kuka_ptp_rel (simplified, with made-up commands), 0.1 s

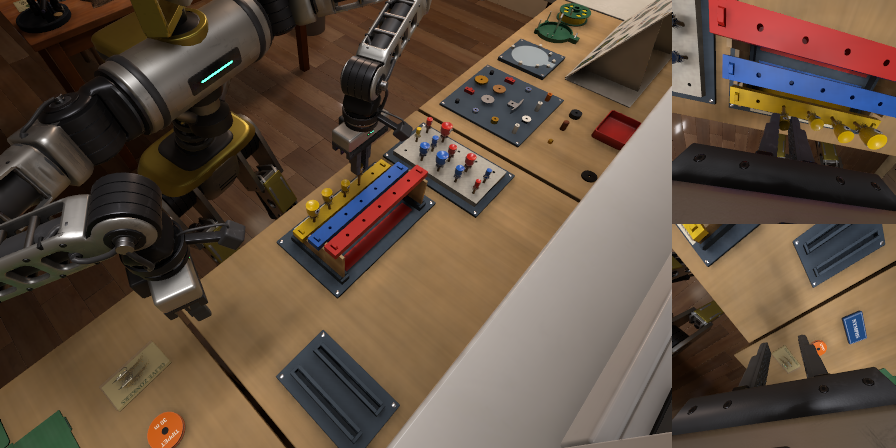R joints 103 74 -83 122 104 -105 -13, 340 -300 1023, 0 0 -100, 90 -44 0, 40. L joints 108 38 -108 124 98 -77 75, 341 116 926, 0 0 -100, -15 -99 0, 14. Torso joints 374. Base. Camera 635 -351 1527, -34 44 -83, 81 59 -2

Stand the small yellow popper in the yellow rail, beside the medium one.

L: PTP_REL {A1 -0.26, A2 -0.05, A3 -0.17, A4 0.02, A5 -0.35, A6 0.19, A7 0.11}
L: GRIP(8.0)
